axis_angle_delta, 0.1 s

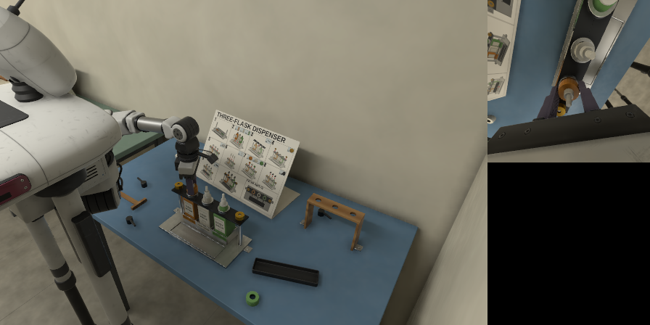R 521 -70 158, 0 1 -100, -85 -53 -1, 37. Base. Camera -90 -739 852, 67 49 -56, 59 -81 -1

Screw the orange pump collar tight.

rotation: 0.00 0.00 1.00 0.5; gripper: 5.2
base: 0.0 0.0 0.0
